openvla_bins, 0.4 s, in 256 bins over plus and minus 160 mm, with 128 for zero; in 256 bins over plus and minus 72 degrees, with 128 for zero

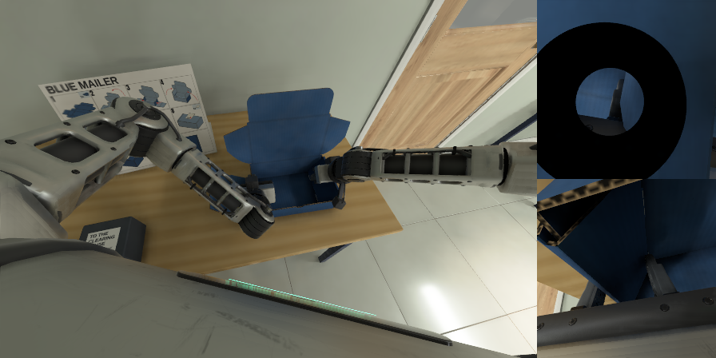R 179 -8 598, -7 10 99, -99 12 -8, 50. L -53 -1 574, -13 -43 89, -99 13 -8, 2. Base. Head 12 56. Camera 536, 0 -56 -83

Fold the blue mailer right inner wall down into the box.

134 128 128 128 128 128 21 128 128 128 128 128 128 0 128 128 128 128 128
